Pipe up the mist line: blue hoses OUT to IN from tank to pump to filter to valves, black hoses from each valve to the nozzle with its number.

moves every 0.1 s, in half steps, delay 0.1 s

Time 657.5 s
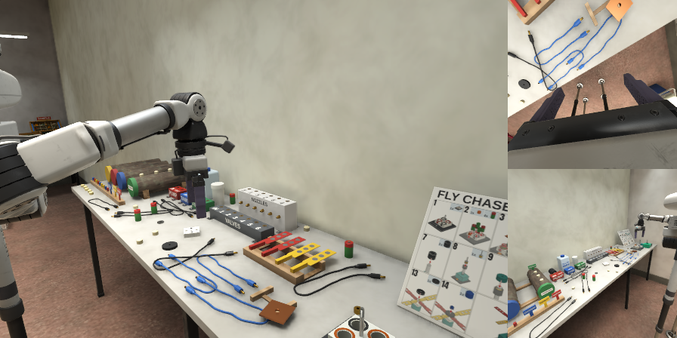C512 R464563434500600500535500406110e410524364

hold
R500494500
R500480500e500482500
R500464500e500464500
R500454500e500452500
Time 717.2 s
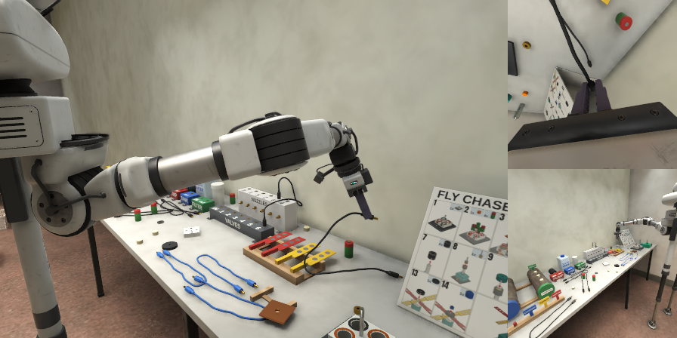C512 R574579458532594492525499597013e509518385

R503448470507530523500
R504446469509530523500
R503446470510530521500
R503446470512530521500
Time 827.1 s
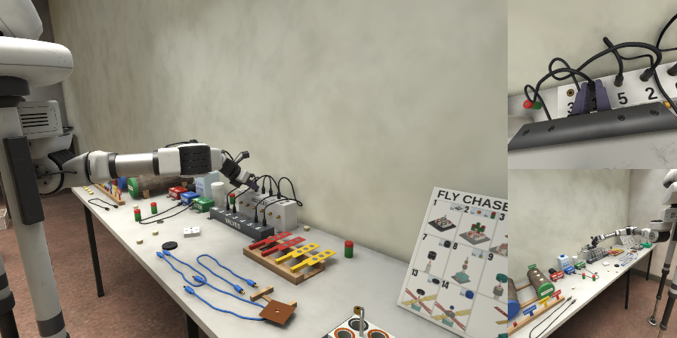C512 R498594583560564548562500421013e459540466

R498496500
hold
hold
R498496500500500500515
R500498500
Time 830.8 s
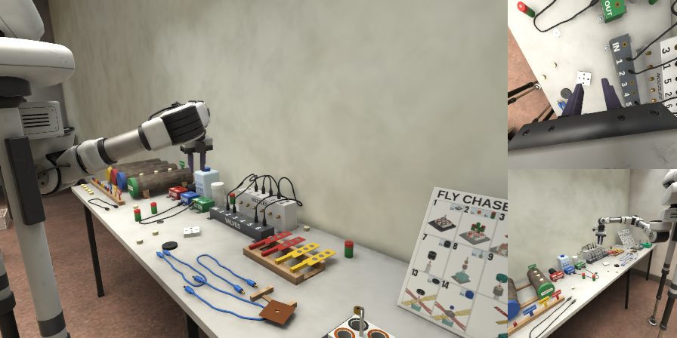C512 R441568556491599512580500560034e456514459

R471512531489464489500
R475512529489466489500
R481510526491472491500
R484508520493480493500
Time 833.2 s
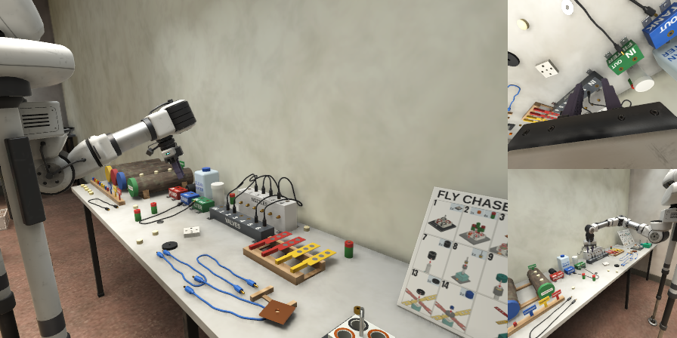C512 R420580584533594505485500599034e442512501

R476514533504464483500
R476516533506464483500
R476514533506464485500
R478516533506466485500e490500515
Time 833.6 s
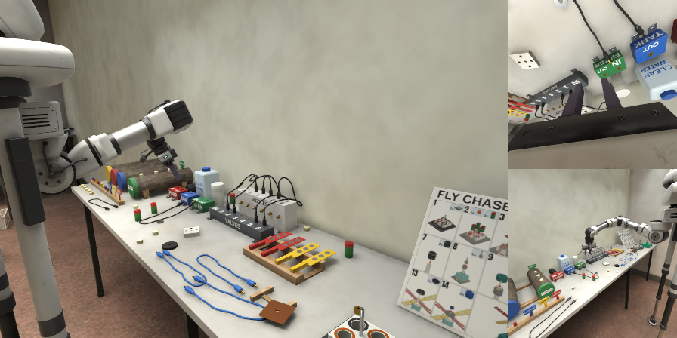C512 R415583591541590517461500592034e439513506

R478516533508466485500e489498513
R478518533508464485500e491498511
R476520533509464487500
R474524537511464489500
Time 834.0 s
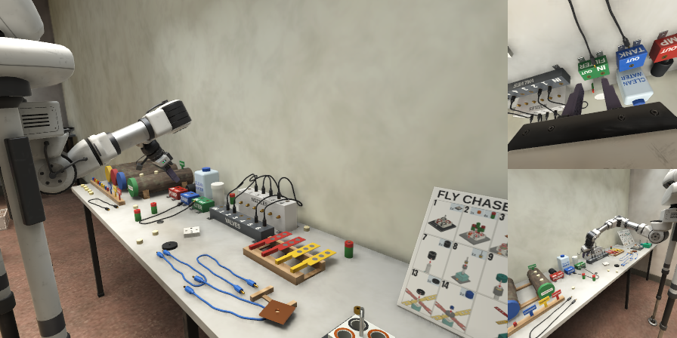C512 R411586598544584533440500580034e437513508

R472530539513464488500
R471538544513464488500
R467548546511466489500
R465562548509472493500
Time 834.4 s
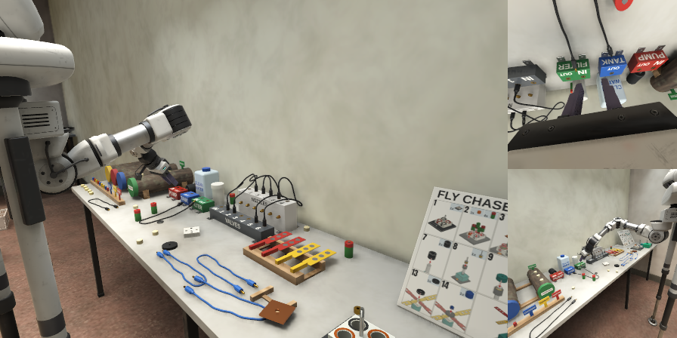C512 R405594606540577550422500562034e436518512

R467568546509478495500e484548534
R474560537e482542532
R483546524e483532526
R491524511e491518513
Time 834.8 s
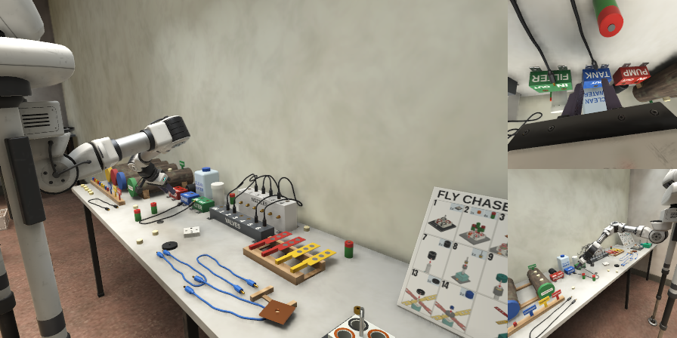C512 R399606614537574556416500555034e433527518

R498510504500500500500e496506504
R500500500
hold
hold
hold
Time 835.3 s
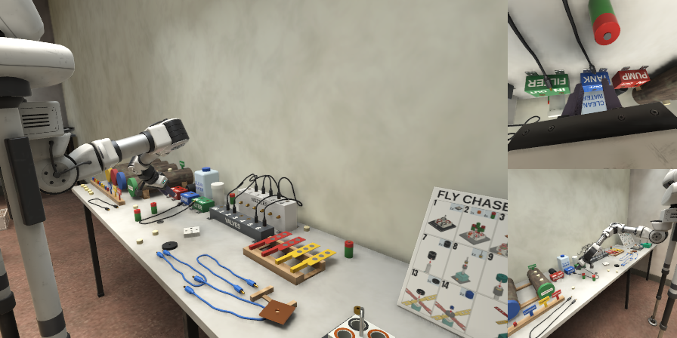C512 R399607614537574556416500554034e433528519

R512516517500496500490
R522532536500492500500
R530548549500488500500
R530552551500486500500
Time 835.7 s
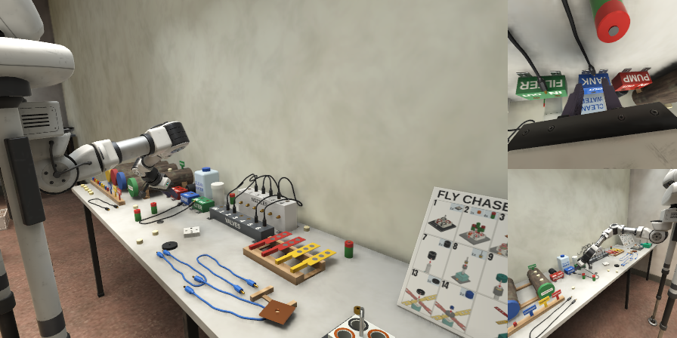C512 R403613620534574558414500551034e432532520

R522552538
R512548521502496500500
R505536507502498500500
R502522504
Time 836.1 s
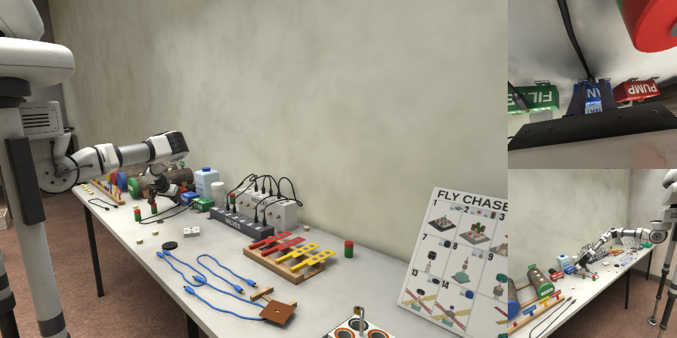C512 R406622626531574560412500547024e431539522

R500510500
Re496498504
hold
R500502500498500500476
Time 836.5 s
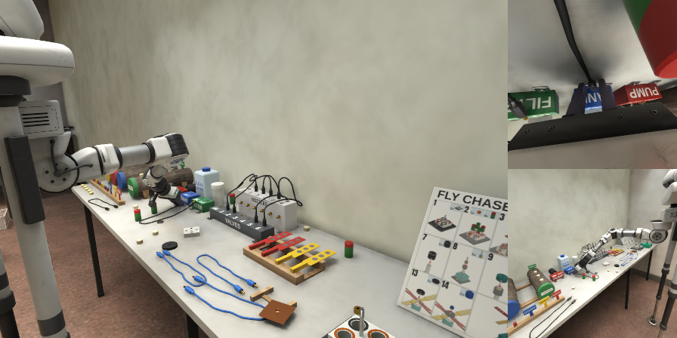C512 R406623626531574560412500547024e431539522

hold
hold
R500502500500500500500
hold
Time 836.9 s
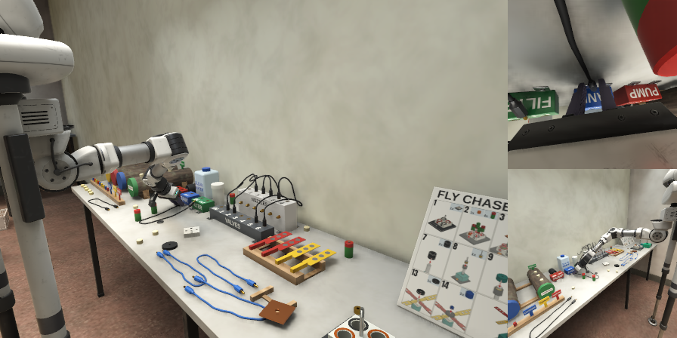C512 R406623626531574560411500546014e431539522

hold
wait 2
R500478498
R500452496
R499416492498502500500
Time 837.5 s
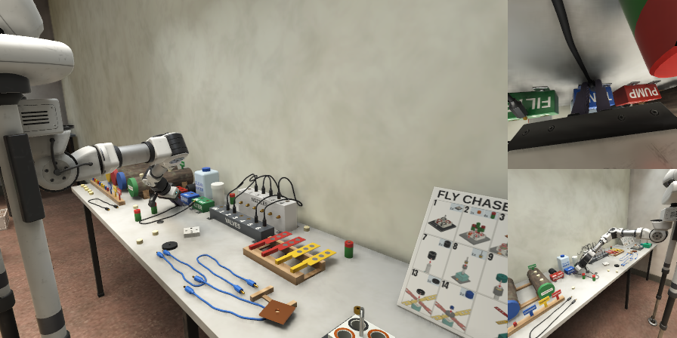C512 R406621626531574560412500547013e431537521

R500400484496506502500
R507400473491516505500e506430483
R512412464485524510500e500434486
R514430462481530512500
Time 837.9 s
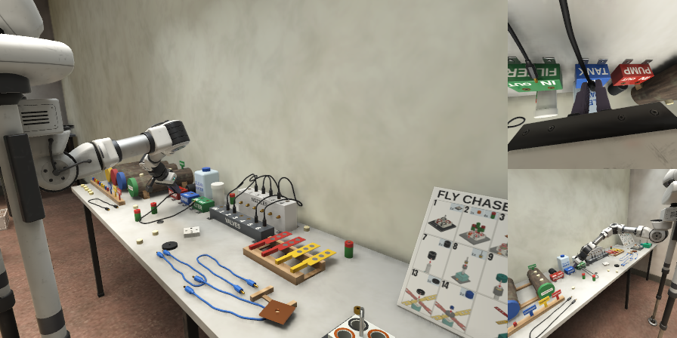C512 R406602622533577554415500553013e433524518

R514444464482532514500
R512456468482534514500
R511460473484534516500
R509462477486534516500
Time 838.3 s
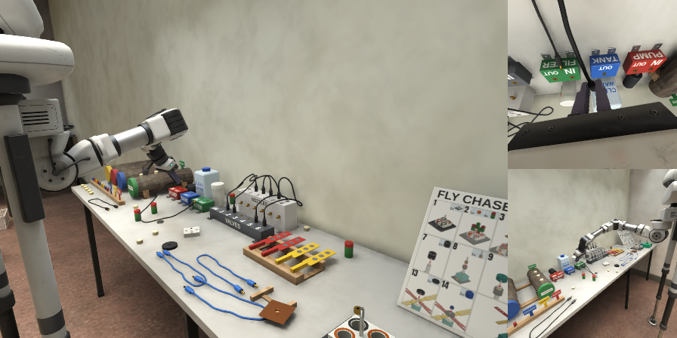C512 R409591614535586536429500570013e432518517

R510464479488534516500
R508464479488534516500e492486503
R508464479488534518500e492484503
R508462479490534517500
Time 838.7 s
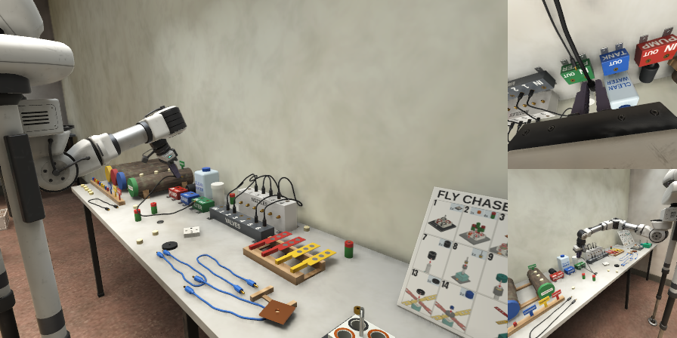C512 R411583610532593520447500585013e431516517

R508464481490534517500
R508464481492534519500
R506462483494534519500
R508462483494534519500
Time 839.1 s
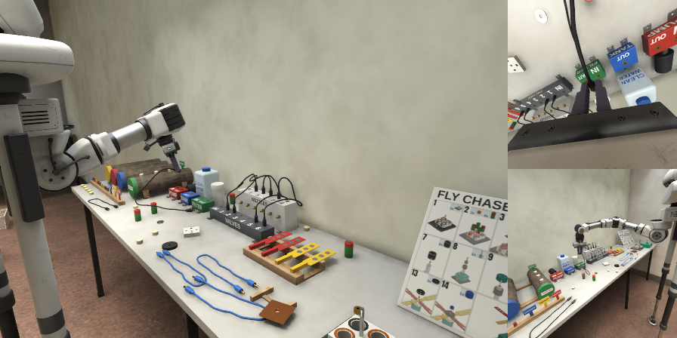C512 R412576606523597508469500595013e431515517

R506460485494534519500
R506460485496534521500e503488492
R507460487498534520500
R507460487500534520500
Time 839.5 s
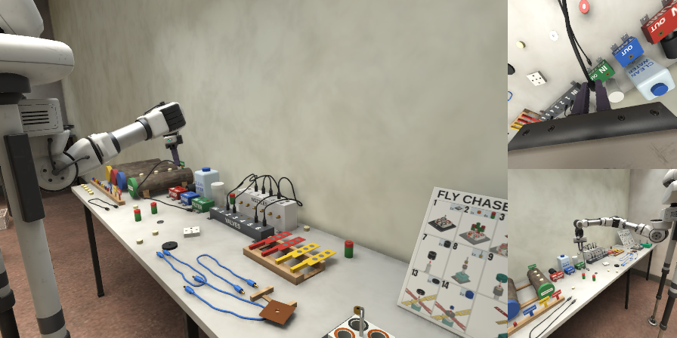C512 R413568603510599501493500600013e432513515

R505460487500534520500
R503460488502534520500
R503460490502534520500
R503460492504534520500e514488478
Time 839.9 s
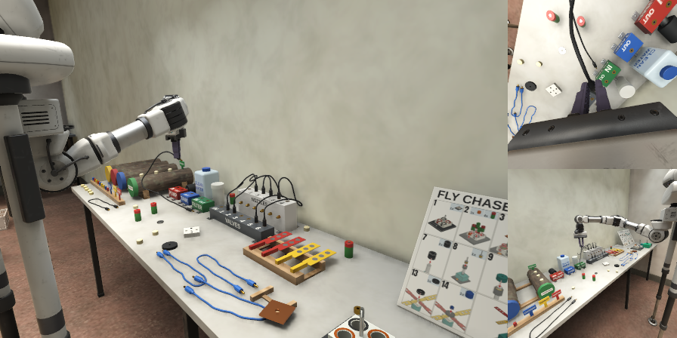C512 R414559601497600501517499599013e435512511

R505460491504534520500
R503458492506534517500
R503462494506532517500
R502468496506526513500
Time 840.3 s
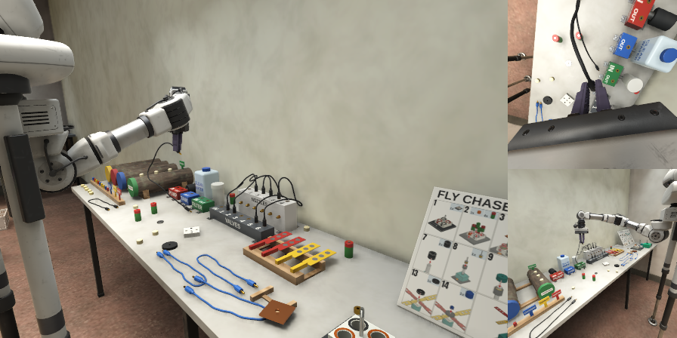C512 R415551599485599507540500592013e438510506

R504476496505520511500
R500486498
hold
hold
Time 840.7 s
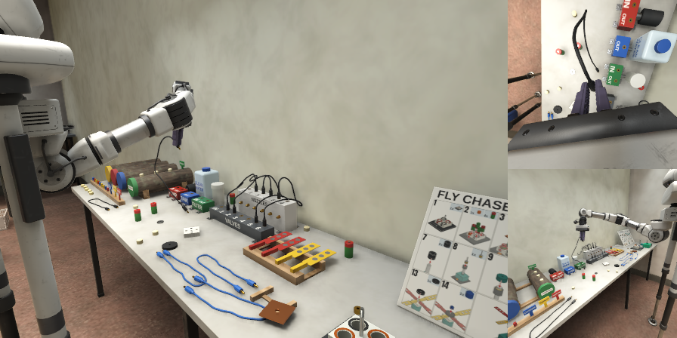C512 R415547598479597512550500587013e440510504

R500500500500500500500
hold
hold
R500492498502506504500
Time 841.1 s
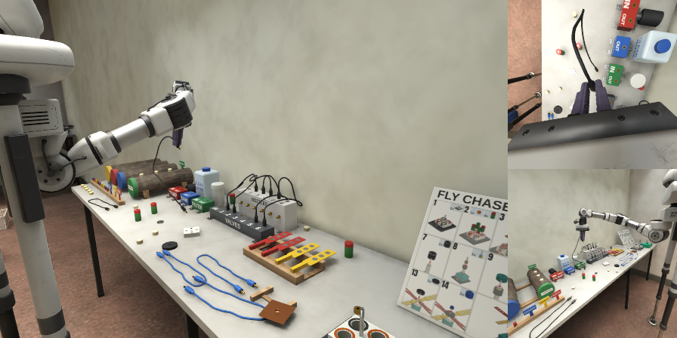C512 R415547598479597512550500587013e440510504

R500482498505514507500e508490481
R502470496507524511500
R503462494510530515500
R503460492512532517500e525502459
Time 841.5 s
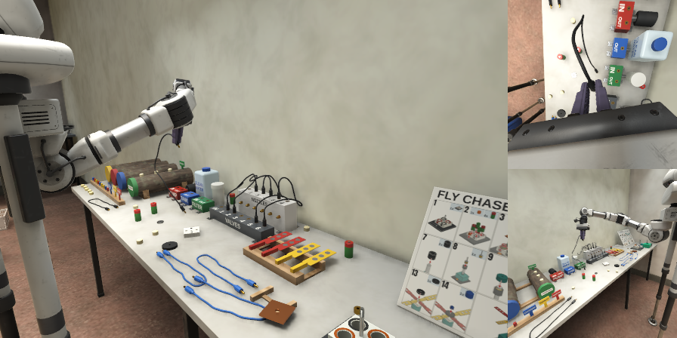C512 R415543598476595518560500580013e442508499

R503460492514534515500e527512459
R503458494516534514500
R503458494516534514500
R503456494516534512500
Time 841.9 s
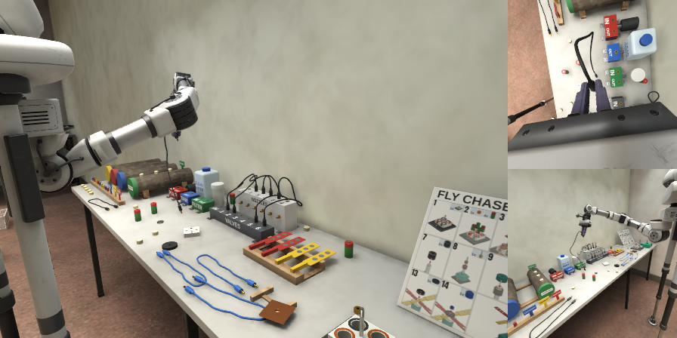C512 R416535596472590534577500564013e447509490

R501458492515534510500
R501458494517534510500
R503460494519532510500e515504460
R503458494519532508500e514504464
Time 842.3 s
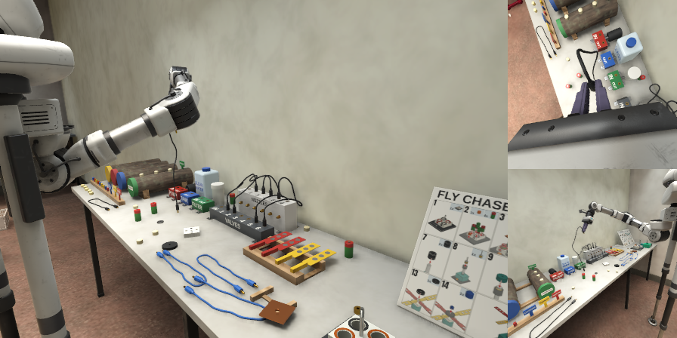C512 R416526595476583550590500543013e450507481

R503458492517534506500e510502469
R501456490515536504500e505494473
R499456488515536504500e504496479
R494458485512538503500e500492484
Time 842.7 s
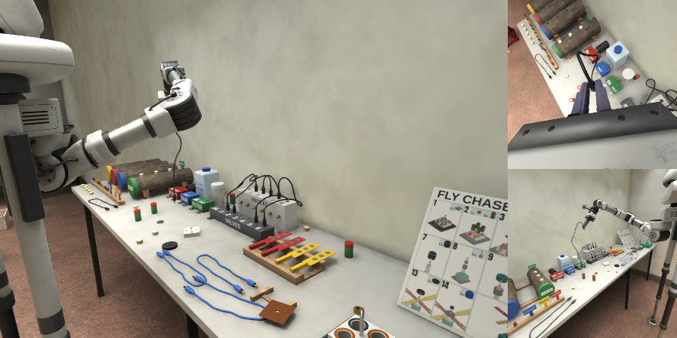C512 R417518593487576563598500521013e451507475

R491460477510538501500e499490488
R486468469508538499500e497488492
R482474466506538499500e496486496
R475486461504540500500e492486503
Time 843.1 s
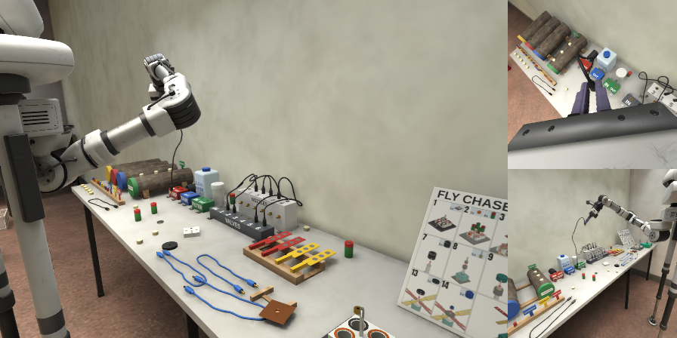C512 R415510588504571570600500494013e451504473

R471492455502540500500e491486509
R464498446500540502500e492492519
R457502439498538502500e491496527
R450506429498534500500e488486519
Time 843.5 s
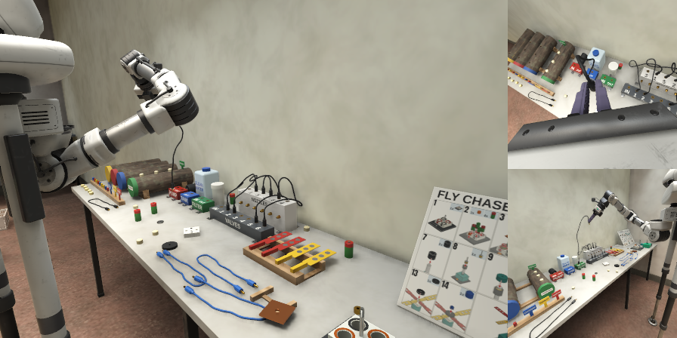C512 R408509578523570567594500467013e449503476

R447508424500528500500e484472504
R452506429500518500500e489470491
R461506444
R478504468
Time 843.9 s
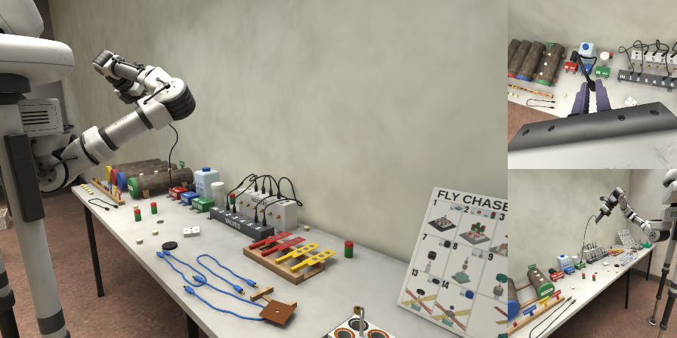C512 R399510564535570563587500452013e447498476

hold
hold
hold
hold
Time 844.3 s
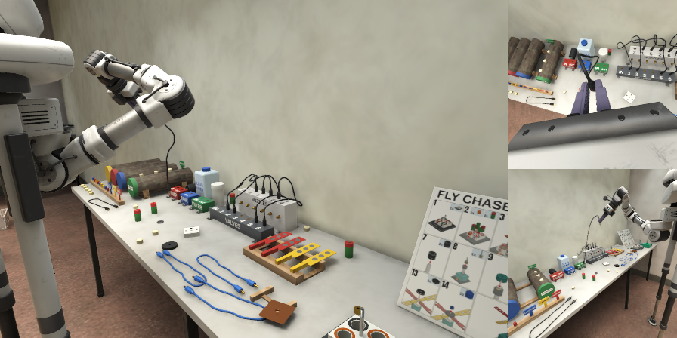C512 R397510561534570562587500452013e447498476

hold
hold
hold
R511500487
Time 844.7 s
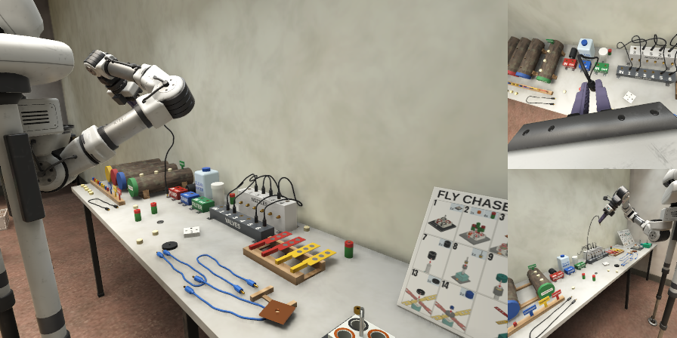C512 R397510561534571562588500452013e447498476

R523502469
R539504451
R548504442
R551504438
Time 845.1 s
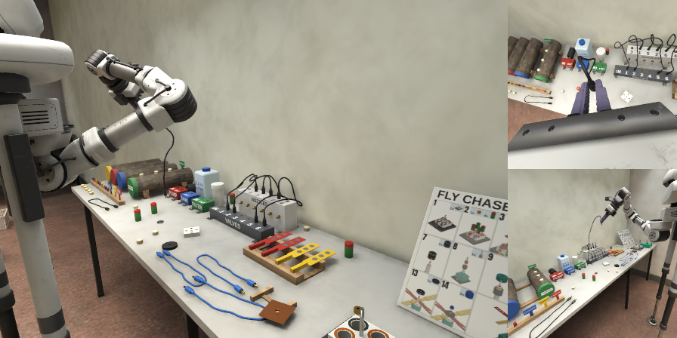C512 R402511554534570562588500452013e452504467

R549504440e515532418
R540504449e502512415
R530502462e498506434
R516498480
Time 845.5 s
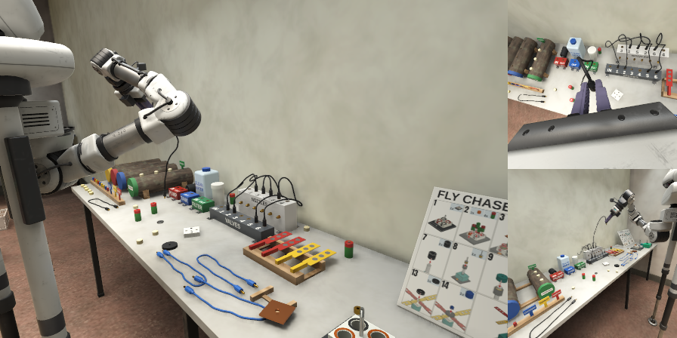C512 R411512543534570562588500452013e454508452

hold
hold
hold
hold
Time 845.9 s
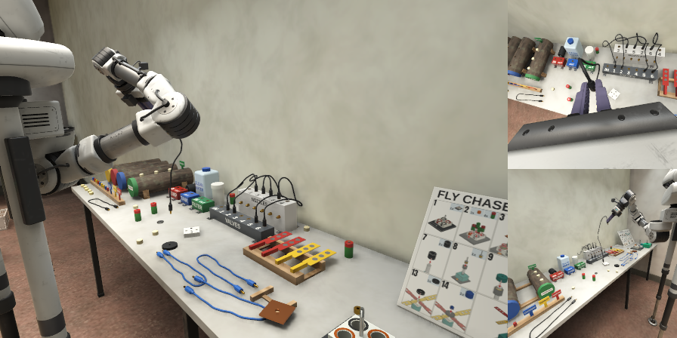C512 R413512542534571562588500452013e454509451

hold
hold
hold
hold
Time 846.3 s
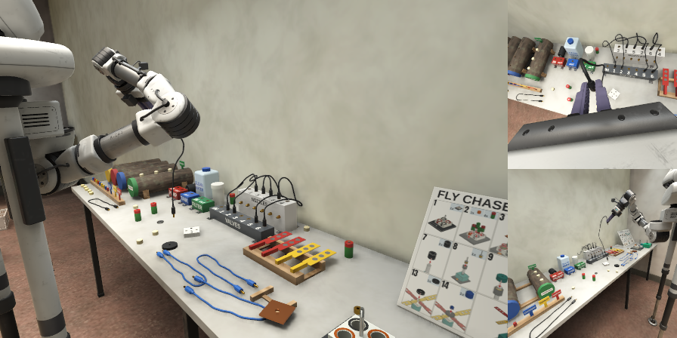C512 R413512542534571562588500452013e454509451

hold
hold
hold
hold
